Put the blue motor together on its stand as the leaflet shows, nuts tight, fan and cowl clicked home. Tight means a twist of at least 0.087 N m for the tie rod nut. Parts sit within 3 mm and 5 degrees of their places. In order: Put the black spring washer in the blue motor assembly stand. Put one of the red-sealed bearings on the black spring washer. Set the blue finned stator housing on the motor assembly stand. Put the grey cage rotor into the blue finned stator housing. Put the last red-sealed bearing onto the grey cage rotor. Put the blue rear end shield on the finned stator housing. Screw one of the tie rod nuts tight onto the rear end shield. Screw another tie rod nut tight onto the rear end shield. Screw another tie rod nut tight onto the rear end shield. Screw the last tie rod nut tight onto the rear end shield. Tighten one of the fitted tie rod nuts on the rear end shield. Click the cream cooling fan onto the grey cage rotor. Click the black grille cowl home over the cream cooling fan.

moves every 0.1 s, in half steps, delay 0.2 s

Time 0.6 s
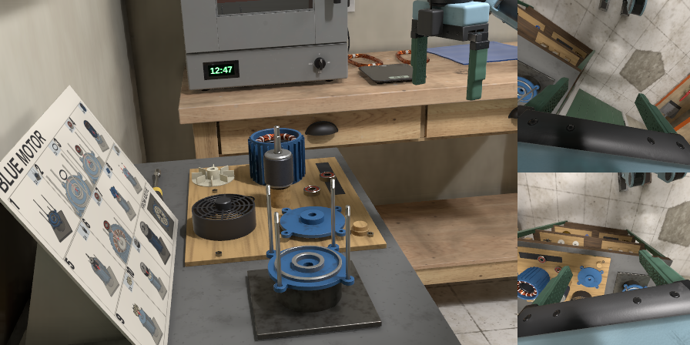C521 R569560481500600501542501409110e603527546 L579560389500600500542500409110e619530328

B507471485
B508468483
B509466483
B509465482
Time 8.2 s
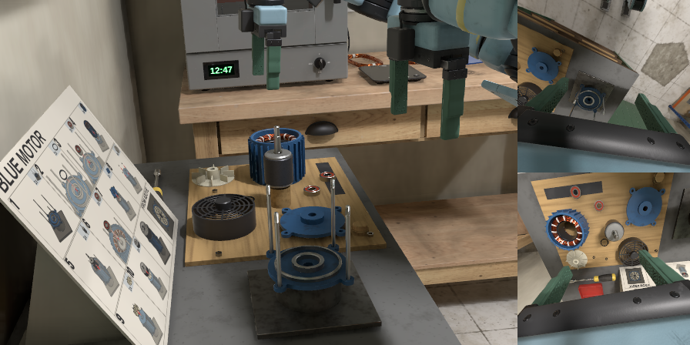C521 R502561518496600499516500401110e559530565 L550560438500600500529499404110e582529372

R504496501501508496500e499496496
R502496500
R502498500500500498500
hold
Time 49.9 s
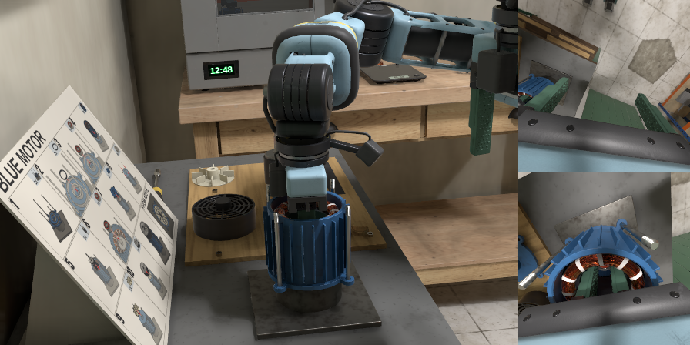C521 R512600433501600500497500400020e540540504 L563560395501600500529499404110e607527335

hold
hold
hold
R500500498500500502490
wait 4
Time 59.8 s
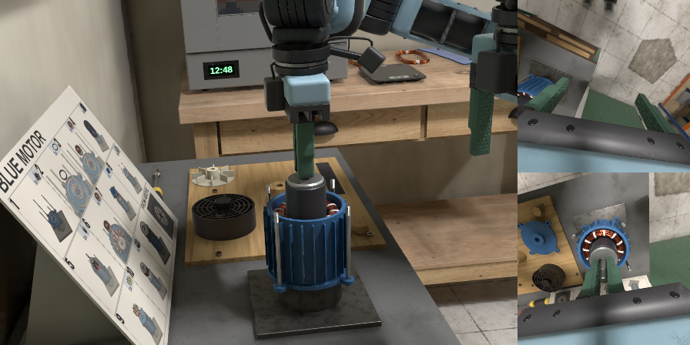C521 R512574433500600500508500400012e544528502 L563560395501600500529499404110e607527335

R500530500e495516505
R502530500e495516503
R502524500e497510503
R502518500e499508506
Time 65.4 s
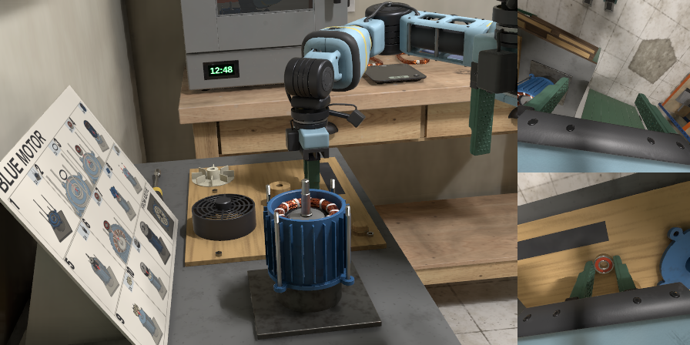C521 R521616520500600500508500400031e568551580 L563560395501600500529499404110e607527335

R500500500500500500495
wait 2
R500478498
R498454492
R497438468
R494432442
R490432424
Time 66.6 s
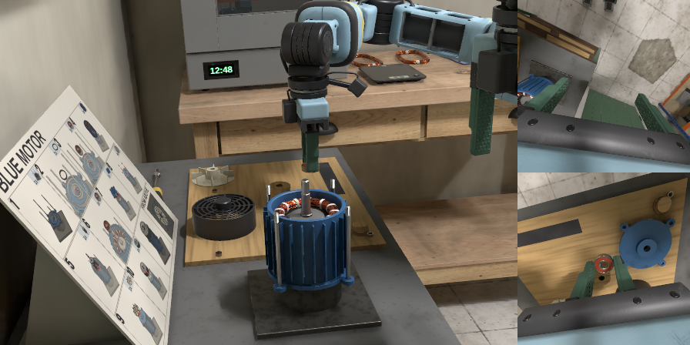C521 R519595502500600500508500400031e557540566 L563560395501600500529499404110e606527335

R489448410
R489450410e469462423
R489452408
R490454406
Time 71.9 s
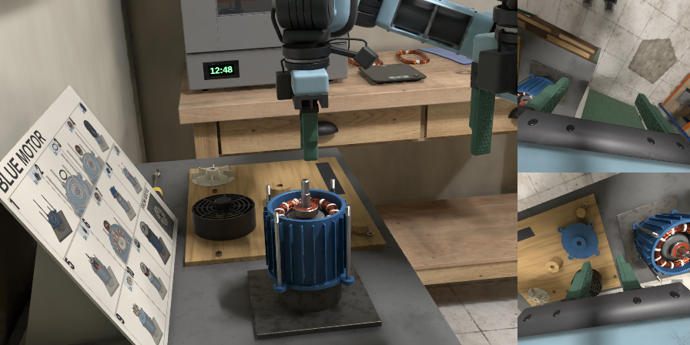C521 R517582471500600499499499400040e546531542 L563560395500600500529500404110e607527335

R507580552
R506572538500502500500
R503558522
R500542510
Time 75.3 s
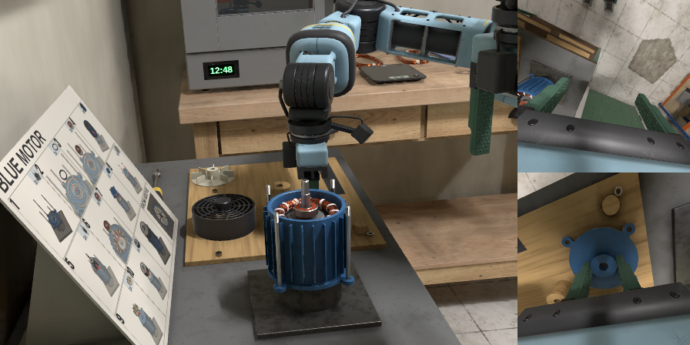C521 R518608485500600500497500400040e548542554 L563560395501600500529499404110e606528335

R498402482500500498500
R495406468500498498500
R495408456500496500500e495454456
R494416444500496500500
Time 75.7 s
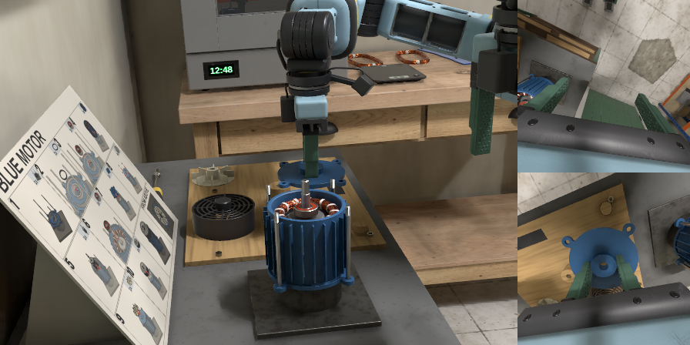C521 R518586482501600500497500400040e549533551 L563560395501600500529499404110e607527335

R492424432500496500500
R490436422500494500500
R490446414500492502500
R489458408500492502500e493476408
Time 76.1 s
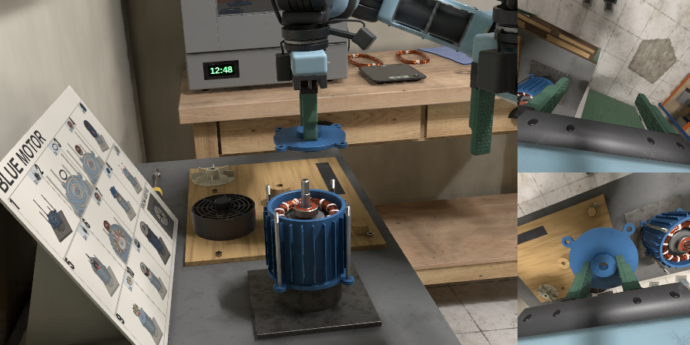C521 R516569469501600500500500400040e546525536 L563560395501600500529499404110e606527335

R488468406498492500500e496480403
R488484404498492500500e500488402
R489500408500492502500
R490520424500494502500
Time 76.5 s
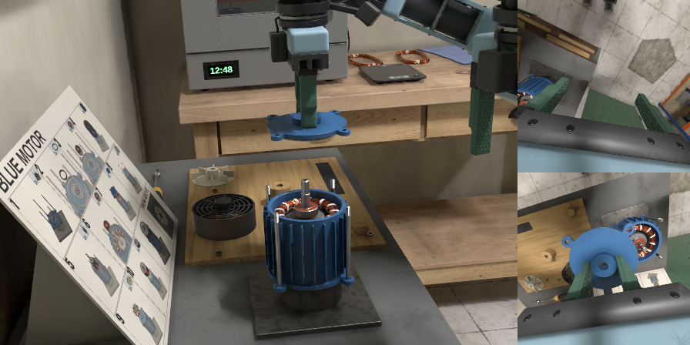C521 R514560449501600500507500400040e546521514 L563560395501600500529499404110e606527335

R492534444498496500500
R495538468498498500500
R497532486
R499518496
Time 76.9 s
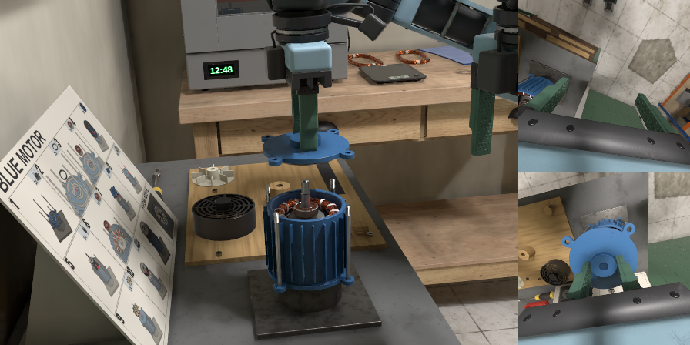C521 R512565434501600500511499401040e545524502 L563560395501600500529499404110e607527335

hold
hold
R500508502
R500520502
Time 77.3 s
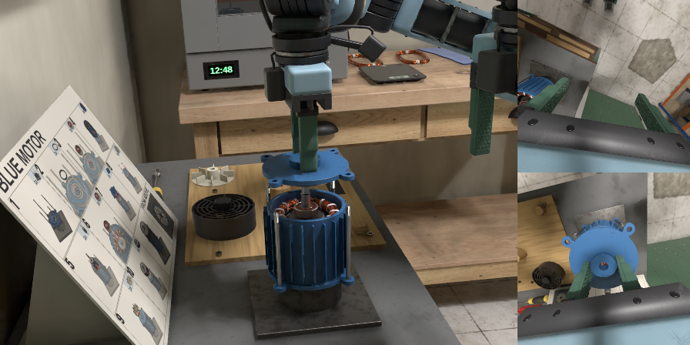C521 R512569433500600499511499401040e545526502 L563560395501600500529499404110e607527335

R500526500
R500524500
R500524500
R500524500
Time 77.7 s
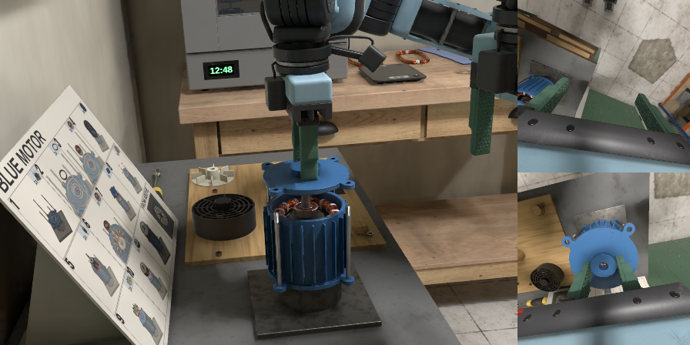C521 R512573433500600499511499401040e544528503 L563560395501600500529499404110e607527335

R500524500e498504502
R500524500
R502522500
R502518500
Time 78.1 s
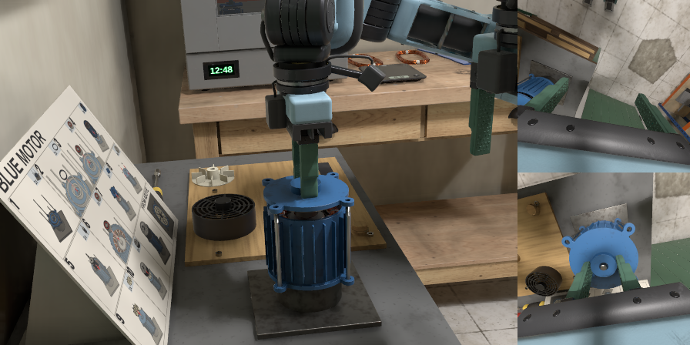C521 R512579433501600500510500401040e543530503 L563560395501600500529499404110e606527335

R500510500
hold
hold
hold
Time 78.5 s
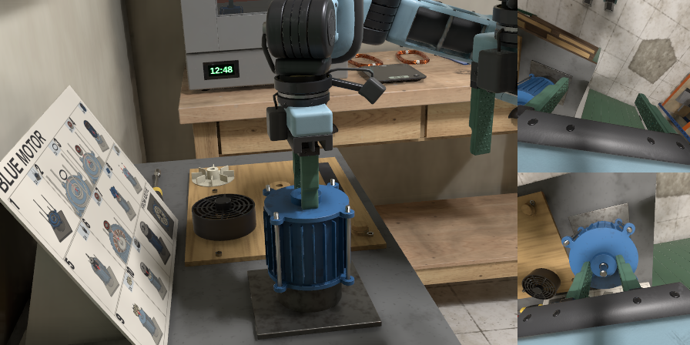C521 R512581433500600499511499401040e542531504 L563560395500600500529499404110e607527335

R500504500500500500515
R500500500500500500507
hold
hold
hold
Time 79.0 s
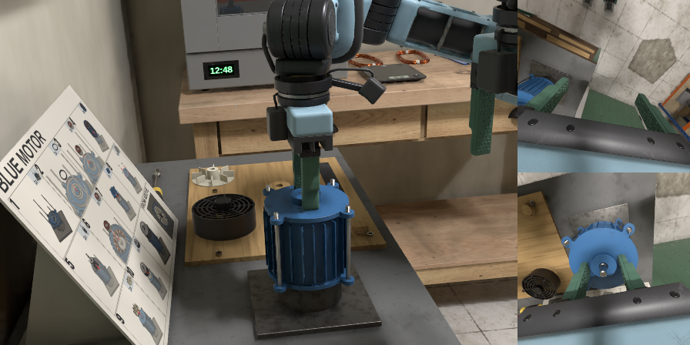C521 R512581433500600500511499401047e542531504 L563560395501600500529499404110e606527335

hold
R500474500
R500444502
R500418502500498500500
R495414505502490500500e519462486
R474438524502458500500e511476496
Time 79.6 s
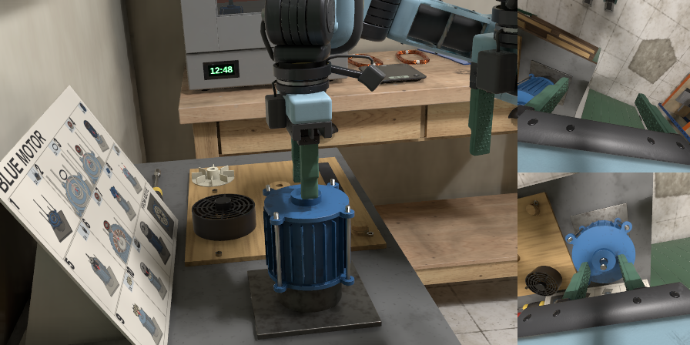C521 R512573434500600499511499401047e544527502 L563560395501600500529499404110e606527335

R454474543500424500500e497502513
R444508555500410498500e489518523
R443526557500406500500
R444540555500406500500
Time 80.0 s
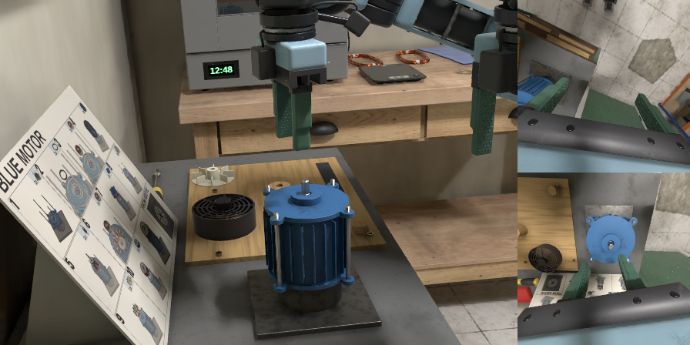C521 R505563440500600499548499412047e544525504 L563560395501600500529499404110e607527335

R444548553500406500500
R446560552502408502500
R446570552500410502500e487538523
R453578547500418500500e490538522
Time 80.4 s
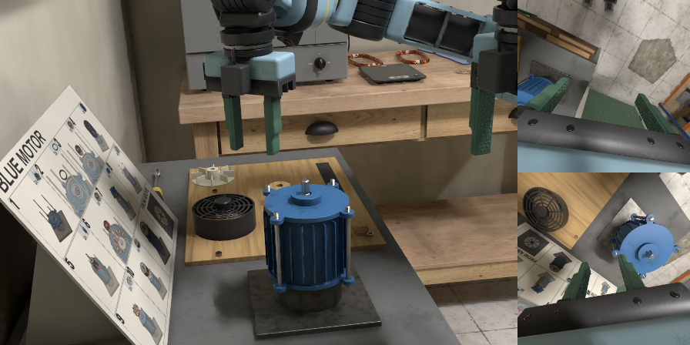C521 R493572451501600499593499463047e541534509 L563560395500600500529499404110e607527335

R458584542500428500500
R466590532500442502500
R473594526500454502500
R483586516500470500500
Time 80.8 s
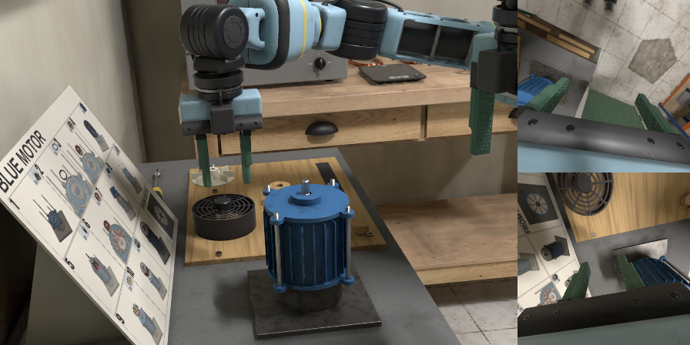C521 R483589461501600500598499520047e538543513 L563560395500600500529499404110e607527335

R490576510500484500500
R495560503500492502500e498524502
R498544502
R500524500
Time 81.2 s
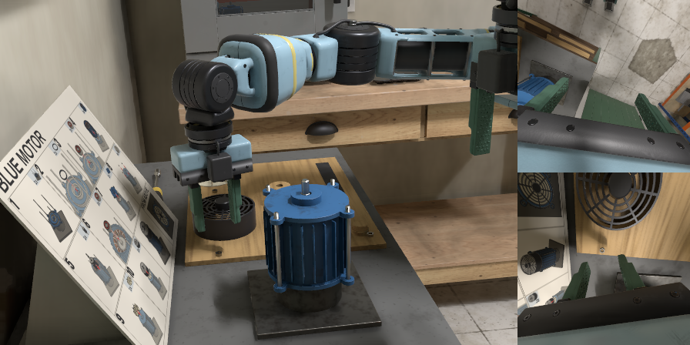C521 R480607464501600500592499539047e538552514 L563560395501600500529499404110e607527335

hold
R500500498
hold
hold
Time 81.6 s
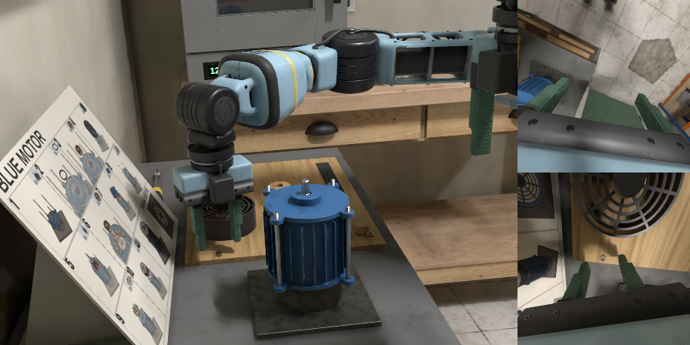C521 R480612464500600500592500540047e537553514 L563560395501600500529499404110e607527335

hold
R500500500500500500474
hold
hold
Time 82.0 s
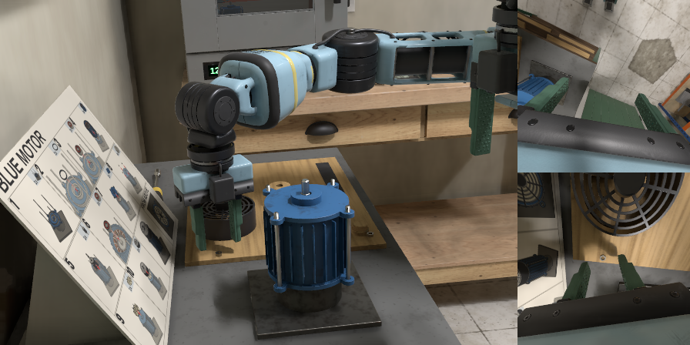C521 R480612464500600500592500540037e537553514 L563560395501600500529499404110e607527335

hold
R500500500500506500500
R498504502500528500500
R498508502500548500500
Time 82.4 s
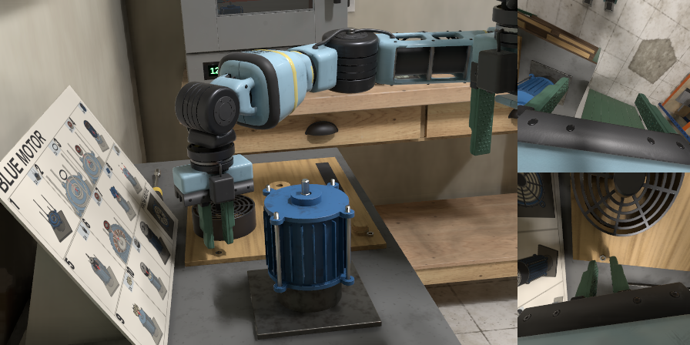C521 R480612464500600500592500538021e537553514 L563560395501600500529499404110e607527335

R498514500500554500500
R498518500500546500500
R500522500500524500500
R500522500
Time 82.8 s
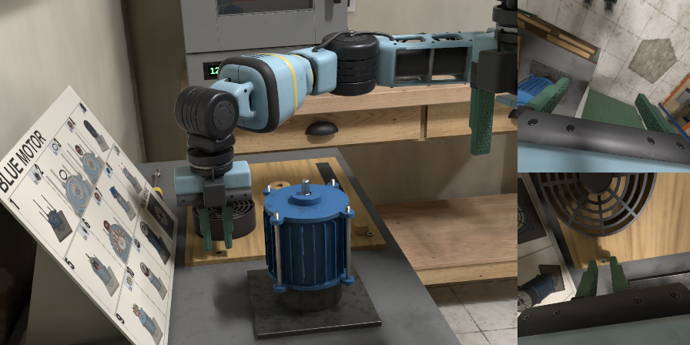C521 R479615464500600500600500503021e537555514 L563560395501600500529499404110e607527335

R500514500500500500500
hold
hold
R500500500500500500487
R500498500
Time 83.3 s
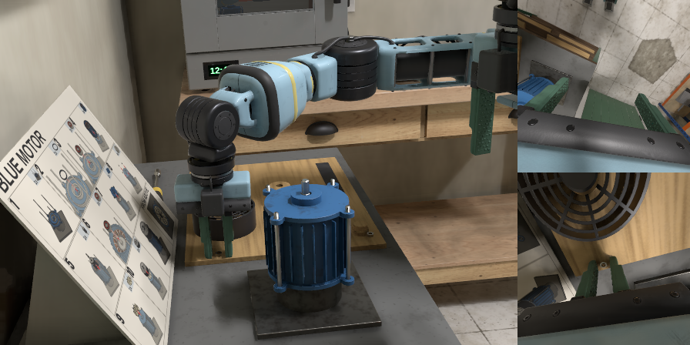C521 R479617464500600500600500500021e537556514 L563560395500600500529499404110e607527335

hold
hold
hold
R500500500500500500497
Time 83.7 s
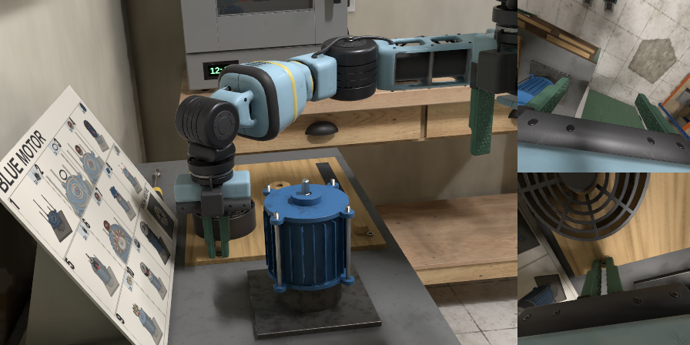C521 R479617464500600500600500500010e537556514 L563560395501600500529499404110e607527335

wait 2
R500476500e500480500
R500448500500498500500
R503418495500488500500
R510404490500472498500
R518400480500446498500
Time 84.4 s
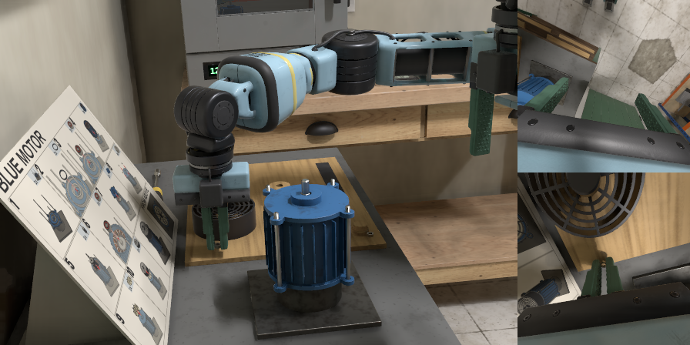C521 R479610464500600500600500502010e538551514 L563560395501600500529499404110e607527335

R527406472500422500500e506450491
R534418466500406500500e508456490
R536430466500398500500e505466487
R536446466502396498500e507478484
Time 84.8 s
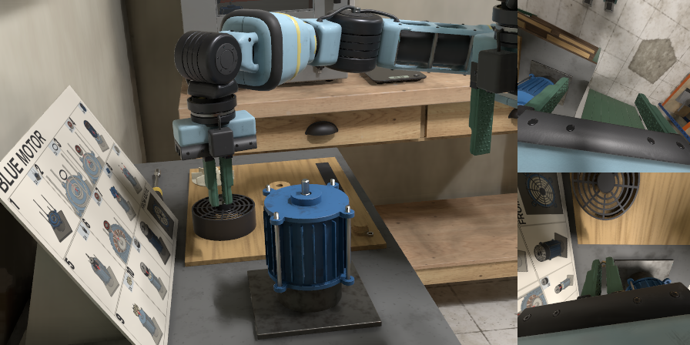C521 R484588460500600499589500546010e539541512 L563560395501600500529499404110e607527335

R534454466500396500500e505478487
R535466464500396500500e505480487
R533470464500398500500
R533482464500398500500
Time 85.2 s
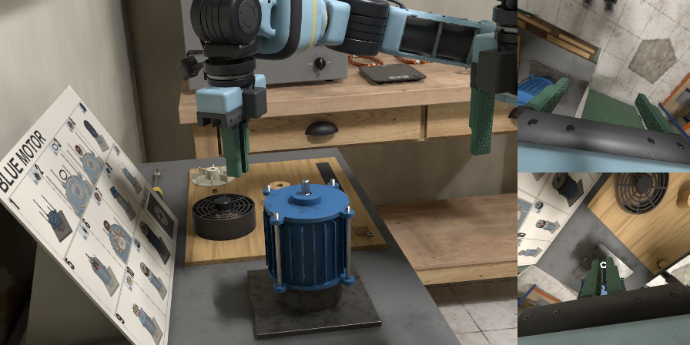C521 R491577452500600500530500595010e540536509 L563560395501600500529499404110e606527335

R534494466500402500500
R525510474500424500500
R515522485500450498500
R507520492500476498500e500504502
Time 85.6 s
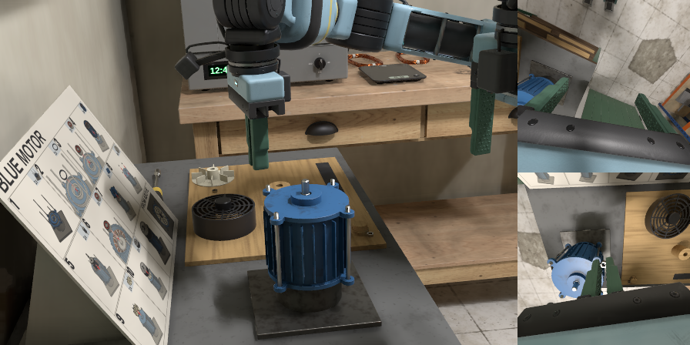C521 R499574445500600500459500591010e540536507 L563560395501600500529499404110e607527335

R502506498e500498500
Re500500502
hold
hold
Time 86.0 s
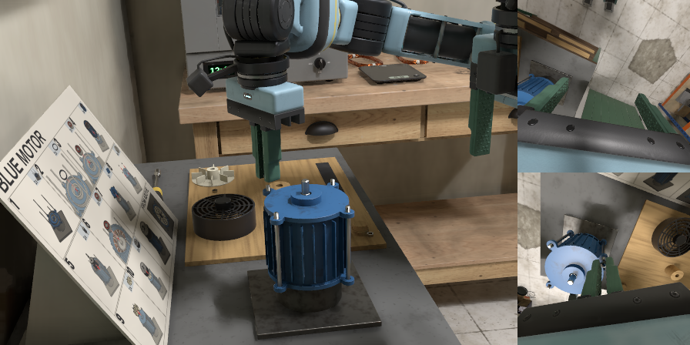C521 R500577443501600500445501583010e540537507 L563560395500600500529499404110e607527335

hold
R500510498
R500518498
R498520498
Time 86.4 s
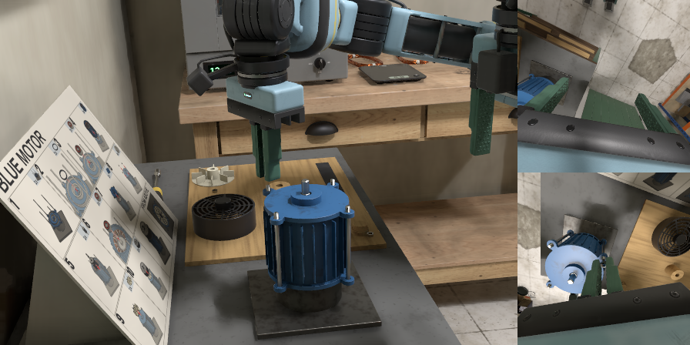C521 R500577444501600500445501584010e540537507 L563560395501600500529499404110e606527335

R498516500
R500512500
hold
hold
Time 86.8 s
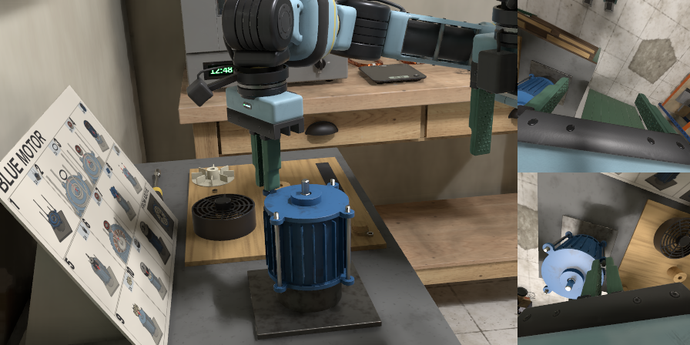C521 R500580443501600500445501584010e540539507 L563560395501600500529499404110e606527335

R500504500500546500500
R500502500500592500500e503490503
R500500500500610500500
R500500500500612500500
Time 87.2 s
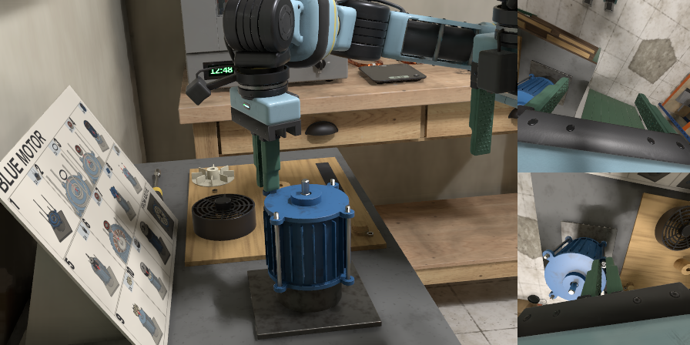C521 R500580443500600500475500597010e540538508 L563560395501600500529499404110e607527335

R500500500500612500500e502492500
R500500500500612500500
R500500500500612500500
R500500500500612500500e502494502
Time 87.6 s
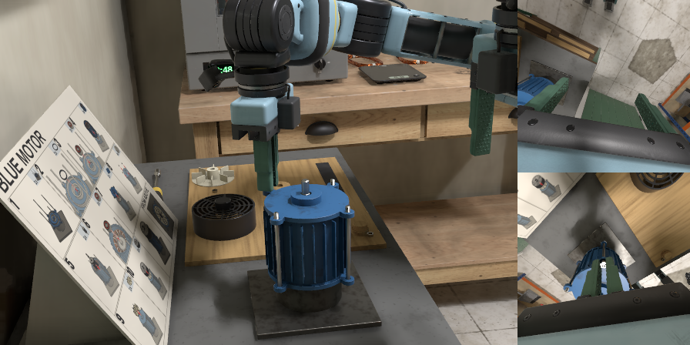C521 R500580443501600500555500583010e540537508 L563560395501600500529499404110e607527335

R500500500500610500500
R500500500500610500500
R500500500500612500500e502492498
R500500500500612500500
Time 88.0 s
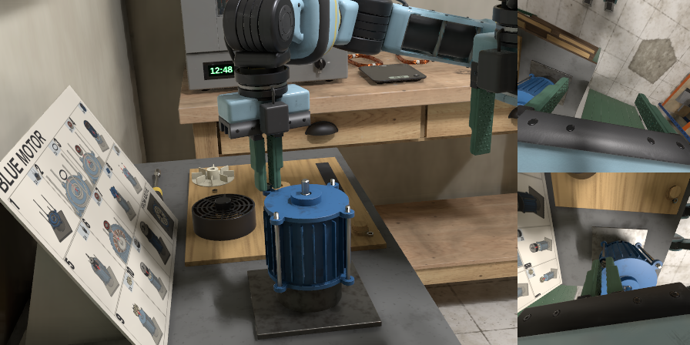C521 R500580443500600500599500515010e540536508 L563560395501600500529499404110e607527335

R500500500500612500500e504488501
R500500500500612500500
R500500500500612500500
R500500500500610500500e504490501
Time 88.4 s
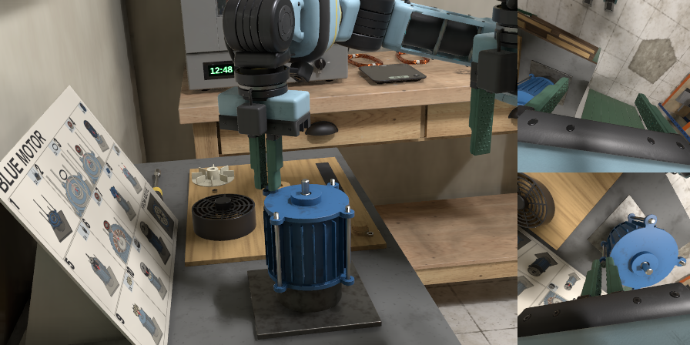C521 R500580443500600500577500436010e541534507 L563560395500600500529499404110e607527335

R500500500500610500500
R500500500500612500500
R500500500498612500500e502488500
R500500500498612500500
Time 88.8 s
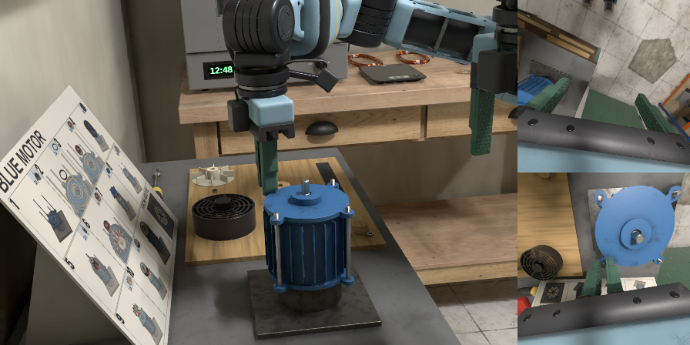C521 R500581443501600500505500400010e541532507 L563560395501600500529499404110e606527335

R500500500500612500500
R500500500500612500500e505484497
R500500500500612502500
R500500500500610502500
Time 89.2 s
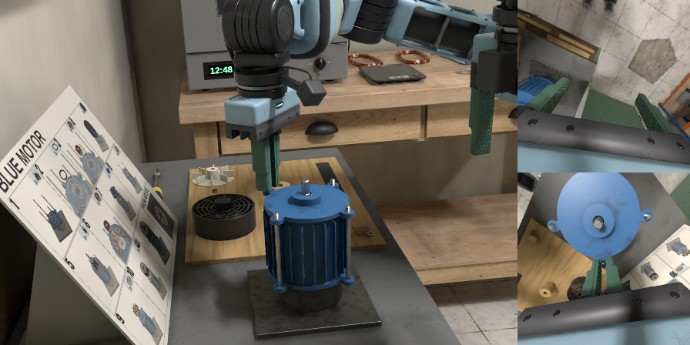C521 R500581443501600499429500430010e542529507 L563560395501600500529499404110e607527335

R500498500500610500500e505488497
R500496500500604500500
R500496500500566500500
hold
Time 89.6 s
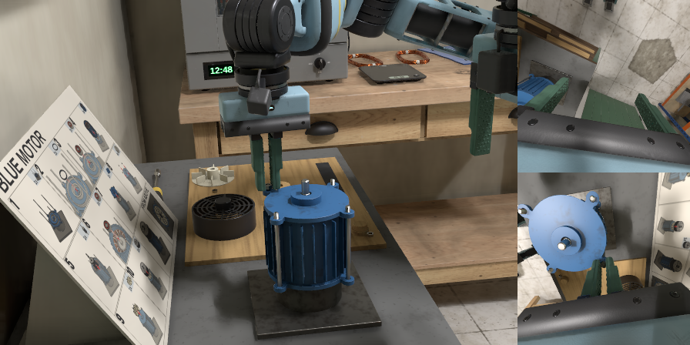C521 R500581443501600500400501503010e543527506 L563560395501600500529499404110e607527335

hold
R500494500500500502500
hold
hold
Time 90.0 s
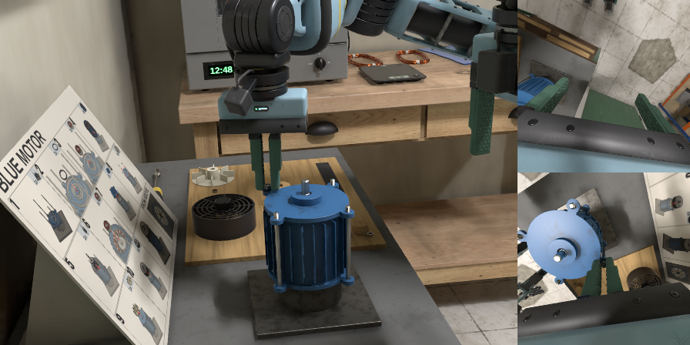C521 R500581443501600500401501513010e543527506 L563560395501600500529499404110e607527335

R500500500
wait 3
R500500500500500500507
hold
hold
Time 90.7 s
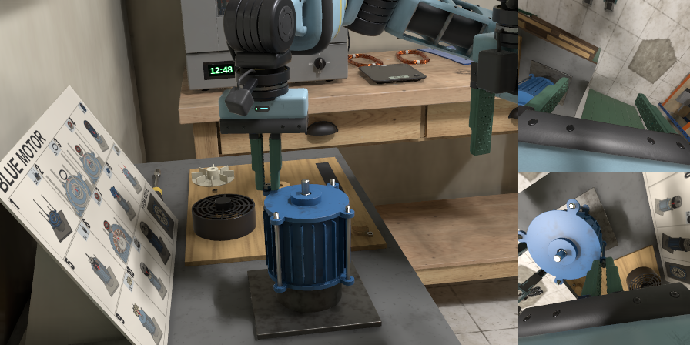C521 R500581443500600500401500513010e543527506 L563560395501600500529499404110e607527335

hold
R500500500500498500500
R500498500500462500500
R500498500500416498500
R500498500500390498500e496510501
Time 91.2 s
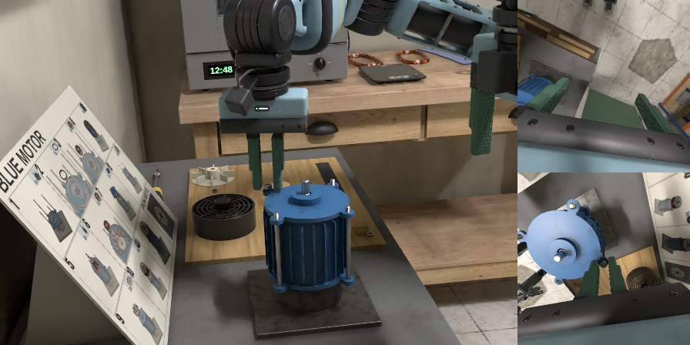C521 R500580443500600500400500509017e543527507 L563560395501600500529499404110e607527335

R500500500500384500500
R500500500500384500500
R500502502502384500500e496512501
R500500502502384500500
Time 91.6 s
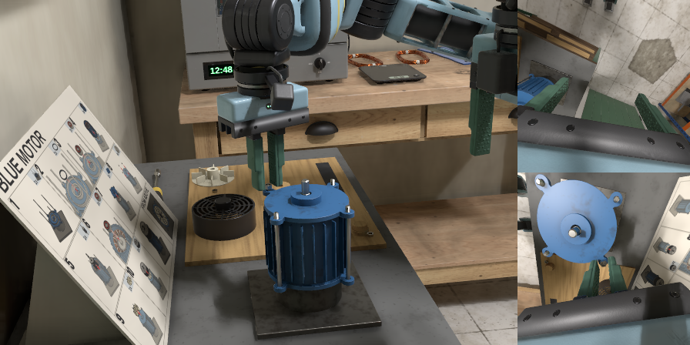C521 R500580443500600499424500435017e542530507 L563560395501600500529499404110e607527335

R500500500500382500500
R500500500500382500500e496508501
R500500500500384500500
R500500498500384500500
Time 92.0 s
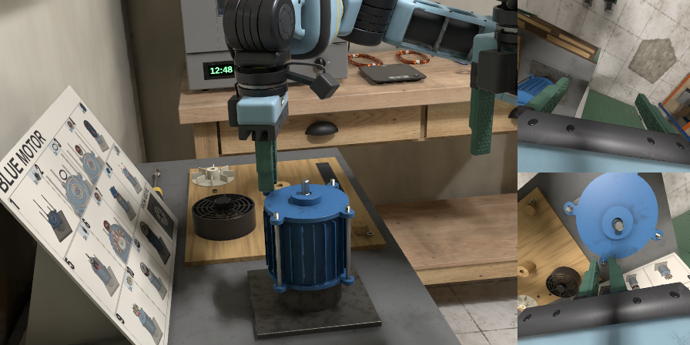C521 R500580444500600500502500400017e541532508 L563560395501600500529499404110e607527335

R500502500502384500500e498510498
R500500500502384500500
R500500500500384500500e498504498
R500502500500384500500
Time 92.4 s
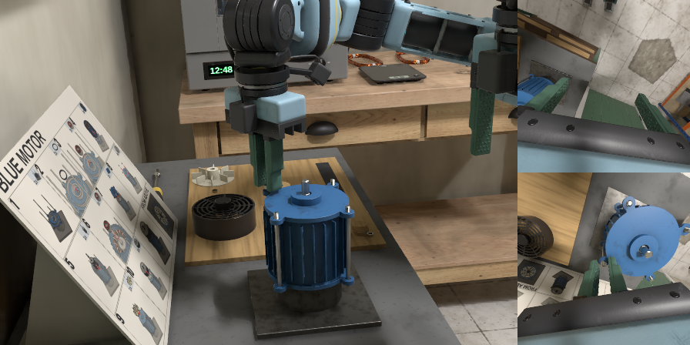C521 R500580443500600500578500437017e541535507 L563560395501600500529499404110e606527335

R500500500500384500500
R500502500500384500500e498504498
R500500500500384500500
R500500500500382500500
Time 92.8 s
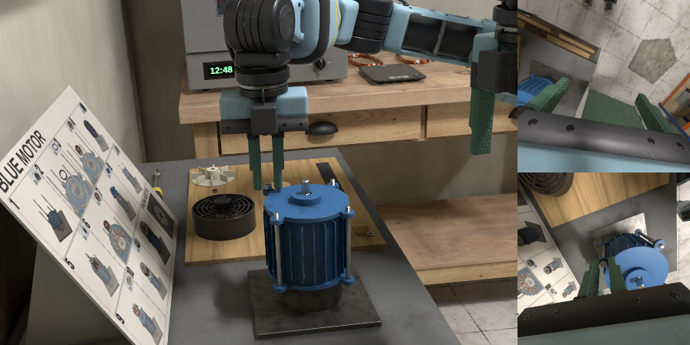C521 R500580443500600500598500519017e540536508 L563560395501600500529499404110e606527335

R500500500500382500500
R500502500500384500500e497504497
R500500500502384500500
R500500500500384502500
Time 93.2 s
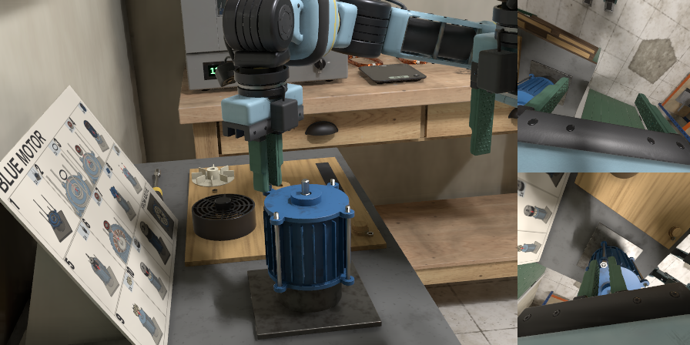C521 R500580443501600499548500587017e540538508 L563560395501600500529499404110e607527335

R500502500500386500500e501504504
R500500500500422500500
R500498500500468500500
hold
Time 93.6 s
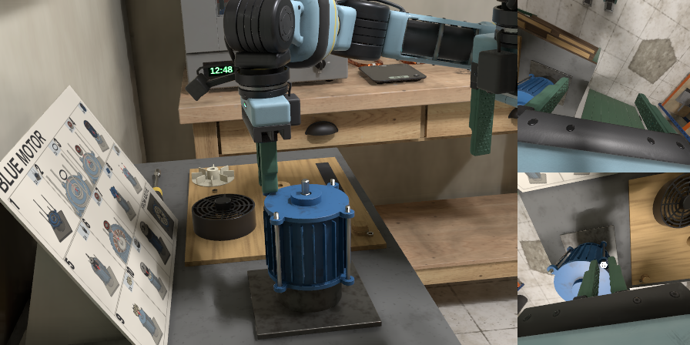C521 R500581444500600500468500595017e540539507 L563560395501600500529499404110e606527335

hold
R500502500500502500491
hold
hold
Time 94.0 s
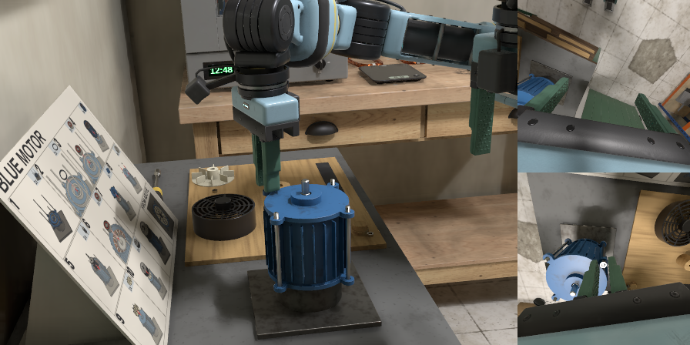C521 R500580444500600500462500593017e540539508 L563560395500600500529499404110e606527335

hold
hold
hold
R500500500500502500500
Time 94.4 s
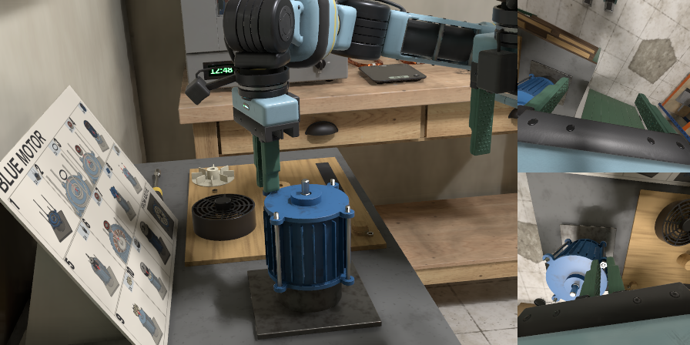C521 R500581443500600500462500593010e540539508 L563560395501600500529499404110e606527335

R500500500500538500500
R500500500500586500497
R500500500500612500500e502492500
R500500500500616500500
